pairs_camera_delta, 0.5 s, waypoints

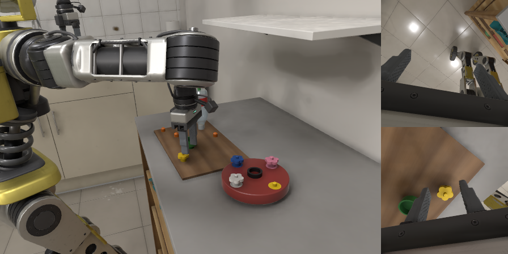R -3 53 840, 7 92 39, -39 39 -83, 50. L -500 -355 1215, 7 92 40, 73 23 -65, 110. Base. Camera 450, -7 -91 -40

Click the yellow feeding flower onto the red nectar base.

R: position x=-21 y=+3 z=+16 rotation rx=+0.1 ry=+0.0 rz=+0.2 | L: position x=+0 y=+0 z=+0 | base forward=+0 left=+0 turn_left=+0.0
